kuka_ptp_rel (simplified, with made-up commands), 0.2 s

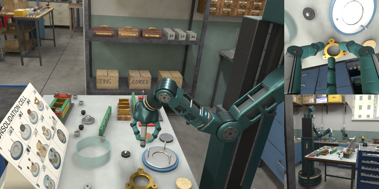R joints 103 34 94 -25 -95 -148, -79 -476 982, 0 0 -100, 81 58 0, 36, tips 0 -26 152, 23 13 153, -23 13 153. Torso joints 712. Base. Camera 662 -739 1538, -86 28 -42, 28 96 7

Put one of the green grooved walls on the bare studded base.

PTP_REL {A1 0.31, A2 0.08, A3 -0.17, A4 0.28, A5 0.13, A6 -0.13}
GRIP(36.5)
SET_base({forward -21.7, left 0.1, turn_left -0.75})
